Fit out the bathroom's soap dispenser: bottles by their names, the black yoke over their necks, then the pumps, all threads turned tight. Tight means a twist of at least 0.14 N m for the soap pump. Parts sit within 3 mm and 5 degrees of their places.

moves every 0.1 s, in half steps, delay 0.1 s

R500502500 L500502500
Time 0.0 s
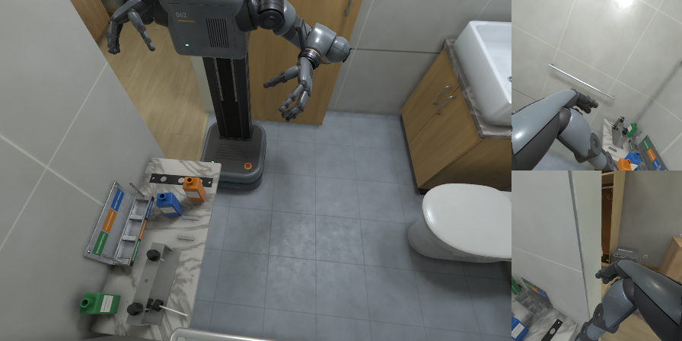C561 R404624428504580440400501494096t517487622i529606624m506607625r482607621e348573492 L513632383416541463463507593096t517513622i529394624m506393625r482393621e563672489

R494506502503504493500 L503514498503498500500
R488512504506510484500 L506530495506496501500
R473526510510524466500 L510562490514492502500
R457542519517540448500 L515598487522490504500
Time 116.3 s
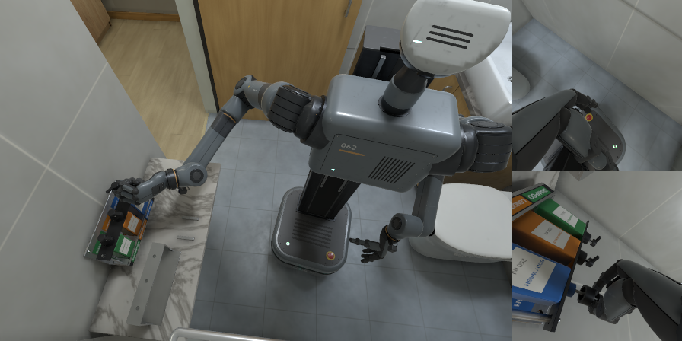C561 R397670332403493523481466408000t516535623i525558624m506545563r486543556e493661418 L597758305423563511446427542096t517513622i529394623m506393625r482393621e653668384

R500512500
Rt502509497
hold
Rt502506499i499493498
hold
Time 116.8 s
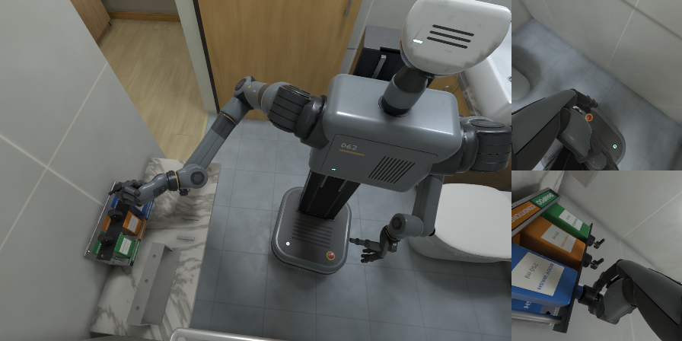C561 R397672332403493523481466408000t516536623i525558624m506545563r486543556e493662418 L597758305423563511446427542096t517513622i529394623m506393625r482393621e653668384

hold
hold
R500504500
R502506499
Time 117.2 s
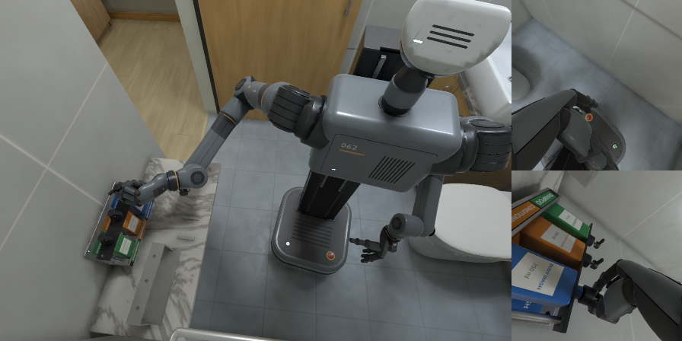C561 R397672332403493523481466408000t516535623i525558624m506545563r486543556e493662418 L597758305423563511446427542096t517513622i529394623m506393625r482393621e653668384

R502510499
R500514500
R500514500
R500514500t503508498i499492497
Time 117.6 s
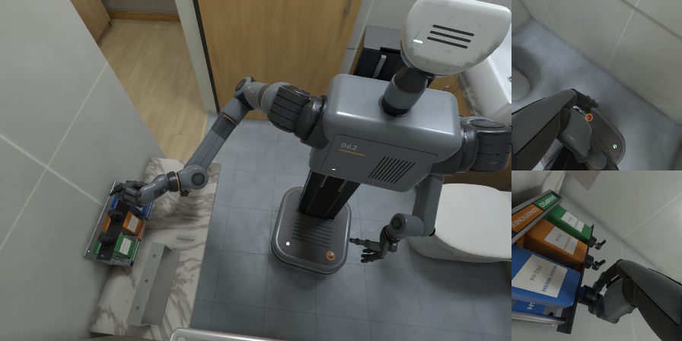C561 R397674332403493523481466408000t516535623i525558624m506545563r486543556e493662417 L597758305423563511446427542096t517513622i529394623m506393625r482393621e653668384

Ri499491497
hold
R500502500t502509497
hold
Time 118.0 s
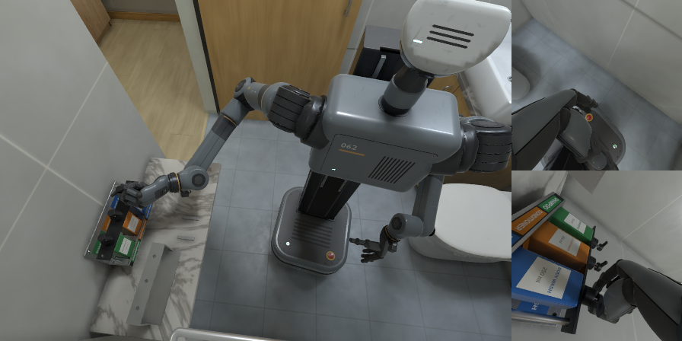C561 R397675332403493523481466408000t516535623i524558624m506545563r486543556e493663417 L597758305423563511446427542096t517513622i529394623m506393625r482393621e653668384

hold
R499504498
Rt502507498i499493497
Rt501502499i500498499
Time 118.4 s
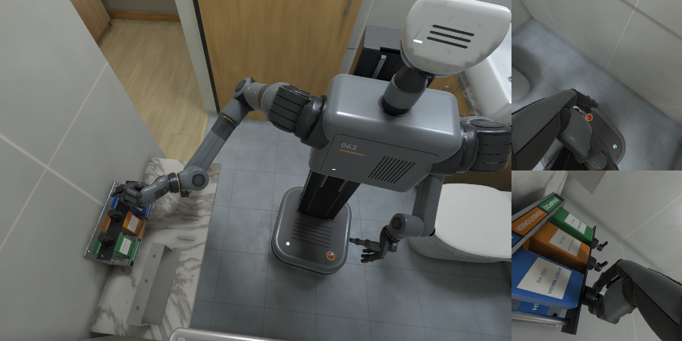C561 R397675332403493523481466408000t516535623i524558624m506545563r486543556e493663417 L597758305423563511446427542096t517513622i529394623m506393625r482393621e653668384

Rt500499500i500501500
Ri500501500
Rt501498500i500502500
Rt501497500i500503500
Rt501493500i501507500m500500502r500499502
Rt501485501i501515501m500499505r500499505
Rt502481500i502520501m500500506r500498507
